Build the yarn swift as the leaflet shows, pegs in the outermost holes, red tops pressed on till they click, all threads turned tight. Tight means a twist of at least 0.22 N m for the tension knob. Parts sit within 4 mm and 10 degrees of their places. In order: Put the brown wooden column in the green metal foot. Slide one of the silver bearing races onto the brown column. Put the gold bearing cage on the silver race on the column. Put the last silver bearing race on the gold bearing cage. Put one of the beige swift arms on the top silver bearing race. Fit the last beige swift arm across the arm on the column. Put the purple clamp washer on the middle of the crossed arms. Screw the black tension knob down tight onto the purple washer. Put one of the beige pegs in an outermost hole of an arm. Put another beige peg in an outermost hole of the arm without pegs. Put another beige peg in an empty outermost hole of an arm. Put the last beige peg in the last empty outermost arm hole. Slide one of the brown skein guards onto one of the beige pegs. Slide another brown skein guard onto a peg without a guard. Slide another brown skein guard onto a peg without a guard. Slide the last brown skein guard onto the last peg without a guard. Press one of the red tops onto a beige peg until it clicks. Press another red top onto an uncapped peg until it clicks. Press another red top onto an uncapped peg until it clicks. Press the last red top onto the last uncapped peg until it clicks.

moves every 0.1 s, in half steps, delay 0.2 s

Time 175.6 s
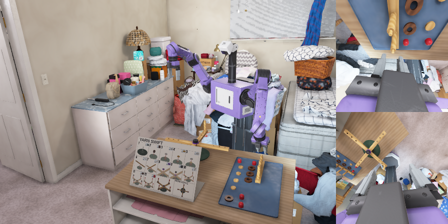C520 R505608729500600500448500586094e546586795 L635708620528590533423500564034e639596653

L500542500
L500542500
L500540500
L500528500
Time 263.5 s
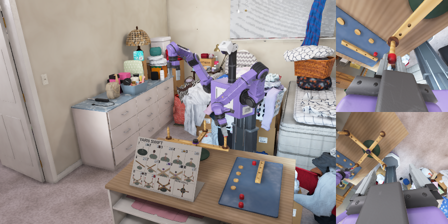C520 R505608730500600500448500586094e546586795 L585692657525597501493501600025e637588663

hold
hold
L500494500
L498476496
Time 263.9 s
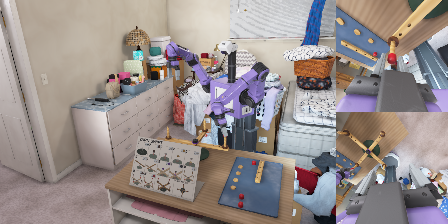C520 R505608729500600500449500586094e546586795 L585692656524597502493500600035e639588662

L501454484
L505438459500500497500
L511440432500498494500
L519476411501498493500e508514480
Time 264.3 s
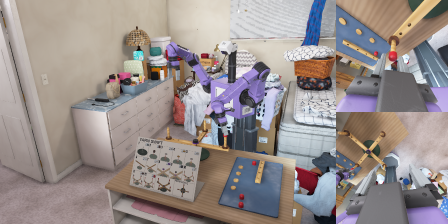C520 R505608729500600500449500586094e546586795 L585686655524597502493500600035e642587664

L525518404502500491500e497528462
L534556406501500490500e489538452
L543576417500500492500e489540452
L554586435498500490500e494540456
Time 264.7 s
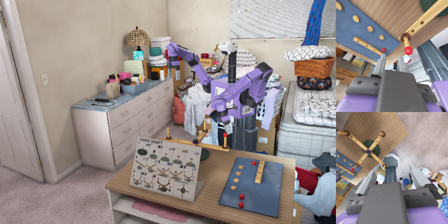C520 R505608729500600500449500586094e546586795 L590685636530595503492499600035e642591658

L563590452498500490500
L572590471500500492500
L580588487500500492500
L585584505500500492500e519524477
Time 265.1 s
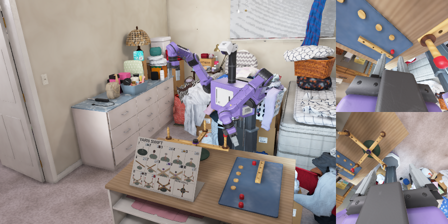C520 R505608729500600500449500586094e546586795 L599699626535594503492500600035e642598650

L589580519500500492500e519520482
L588574534501500493500e518516486
L587568541501500493500e512512490
L574556543500500494500e510510492
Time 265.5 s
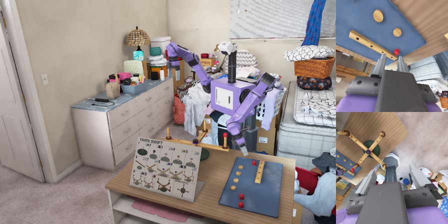C520 R505608729500600500448500586094e546586795 L615715627540592504492500600035e645602647

L561544537e505506494
L537524525500498497500e503504497
hold
hold
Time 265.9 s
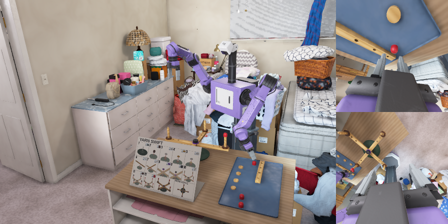C520 R505608729500600500448500586094e546586795 L629725635543590504491500600035e647604645

hold
L499500499
L499502499
L499514499
L499526499
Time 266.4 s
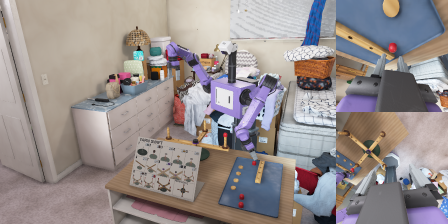C520 R505608729500600500449500586094e546586795 L629726635543590504491500600035e646604645

L499534499
L500534500
L500534500
L500532500e491524486
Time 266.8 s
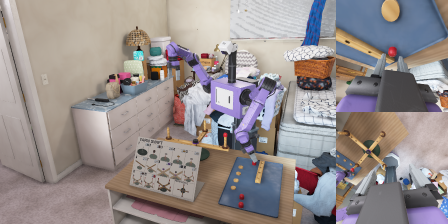C520 R505608729500600500448500586094e546586795 L629732635544590504491500600035e644608643

L500522500e497518489
L500512500
L500504500
hold
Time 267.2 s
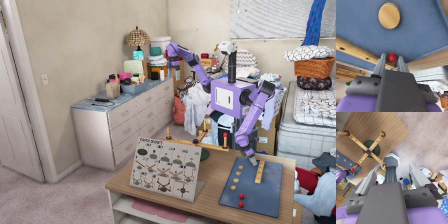C520 R505608729500600500449500586094e546586795 L629736635543590504491500600035e642612640

hold
L500500500500502500478
hold
hold
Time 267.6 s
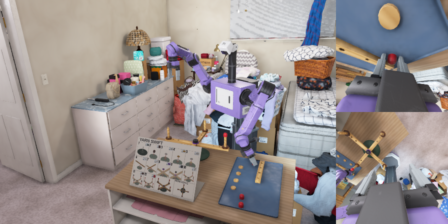C520 R505608729500600500448500586094e546586795 L629736635543590504491500600025e642612640

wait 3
L481486494
L458472486
L428458478e479490508
L408450476e469492507
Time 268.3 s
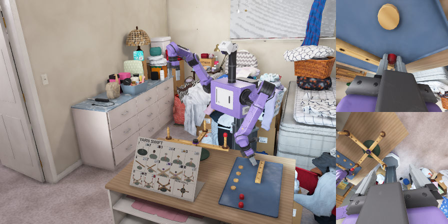C520 R505608729500600500448500586094e546586795 L627735634543590504492500600025e641611641

L394446479e459492509
L390446486e451492512
L391446498e444492517
L391444509e443490521
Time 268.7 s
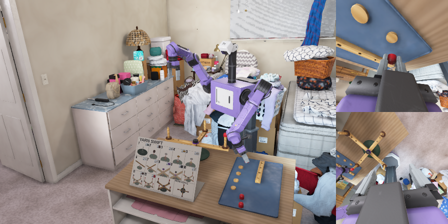C520 R505608729500600500448500586094e546586795 L607724630544590504491500600025e634609643

L392444520e442488525
L395444532e442488528
L400444541e443488532
L405446551e445486536
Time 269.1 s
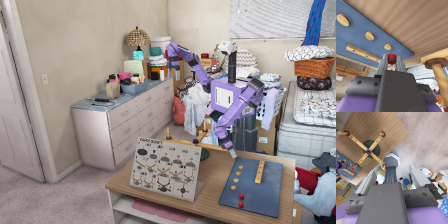C520 R505608729500600500449500586094e546586795 L587714633544590504492500600025e622607647

L409446561e448486539
L414450568e451488542
L428456564e456490539
L443466556e467492533
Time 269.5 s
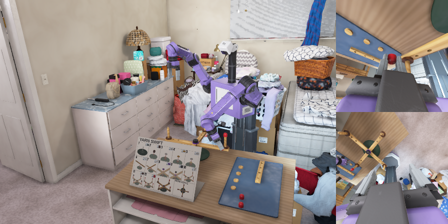C520 R505608729500600500448500586094e546586795 L570704644544590504492500600025e612605655

L468478535
hold
L499498501
hold
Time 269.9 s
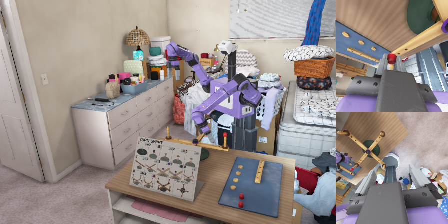C520 R505608730500600500449500586094e546586795 L562699652544590504492500600025e608603660

hold
B500500499
B500500491
B500500475
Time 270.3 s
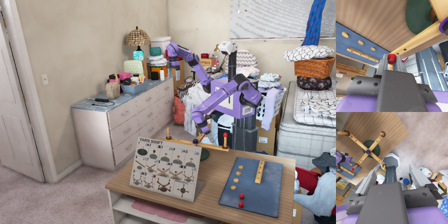C520 R505608729500600500449500586094e546586795 L562699652543590504492500600025e608604659

R500500503 L499500501 B500500457
R496500507 B500500444
B500500436
L499498504 B500500434
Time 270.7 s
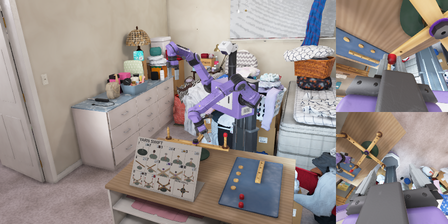C520 R503608740500600500456500590094e550586804 L552699658543590500500499600025e596604662

B500500437
B500500445
B500500458
B500500474
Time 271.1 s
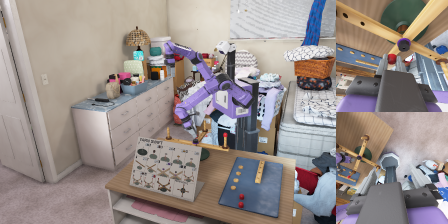C520 R499608766500600500474500597094e559586818 L533699675543590492520500598025e577604670

R501500496
L501502496
hold
hold
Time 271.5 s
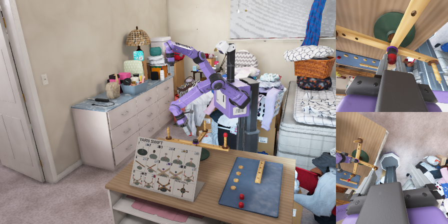C520 R500608774500600500481500598094e561586821 L527699682542590489526500597025e573604673

hold
hold
L514492523500492500500
L530486547500482500500
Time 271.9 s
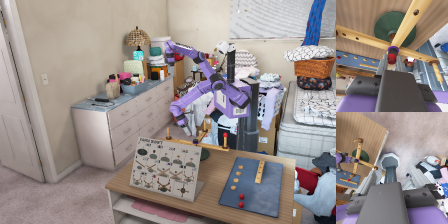C520 R500608773500600500481500598094e561586821 L528699681542590489526500597025e573604673

L550476576500470500500
L562470595500462500500
L567466607500458500500
L569466609501456499500e541456524
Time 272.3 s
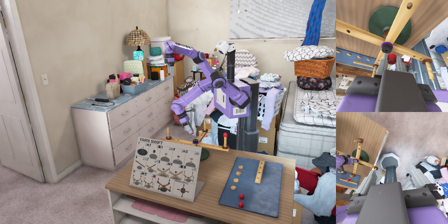C520 R500608773500600500481500598094e561586821 L534696691543590494513500599025e578597676

L569466609501456499500e544460524
L567466607501458499500e544462524
L561470596501462499500
L549474580501468499500
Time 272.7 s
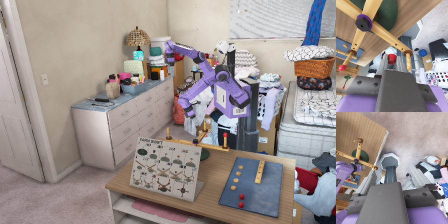C520 R500608773500600500481500598094e561586821 L548689713542590507482501598025e586589681

L531484550501480499500
hold
hold
hold
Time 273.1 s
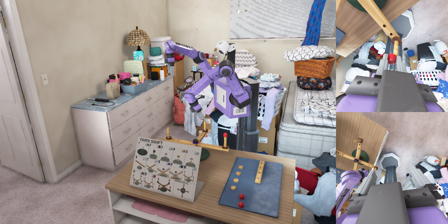C520 R500608774500600500481500598094e561586821 L555686724541590513468501595025e591585684

hold
L516504515
L530508527
L530508527
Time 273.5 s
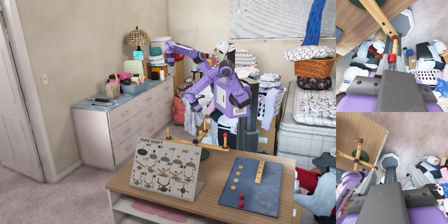C520 R500608773500600500481500598094e561586821 L555686724541590514468500595025e591585684

L521506519
L510508509
L503510503
L500510500
